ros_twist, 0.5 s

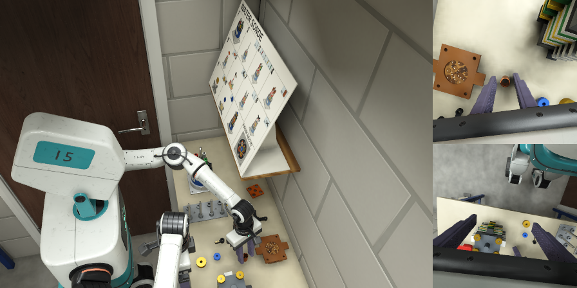R 295 -195 262, 0 0 -100, 0 100 0, 128. L 544 -96 28, 6 -16 -99, -92 -38 0, 38. Base. Camera 280 -642 1254, 18 67 -72, 97 -25 1

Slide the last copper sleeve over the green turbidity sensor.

right_twist: {linear: {x: 0.000, y: 0.000, z: 0.000}, angular: {x: 0.00, y: 0.00, z: 0.00}}
right_gripper: {position: 0.128}
left_twist: {linear: {x: -0.003, y: 0.003, z: 0.005}, angular: {x: 0.00, y: 0.00, z: 0.00}}
left_gripper: {position: 0.000}
cmd_vel: {linear: {x: 0.000, y: 0.000}, angular: {z: 0.000}}
